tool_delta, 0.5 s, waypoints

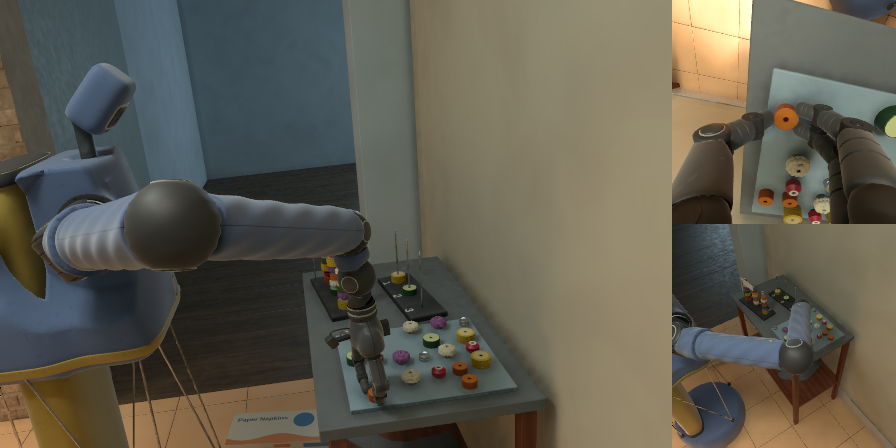R 17 699 1008, 7 100 1, -24 1 97, 25, tips 0 -24 176, 15 23 177, -15 23 178. Base. Camera 736, -3 31 95, 100 9 0

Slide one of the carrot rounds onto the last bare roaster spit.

R472533441500500500486t500508498i500496499m500494499 B500500500
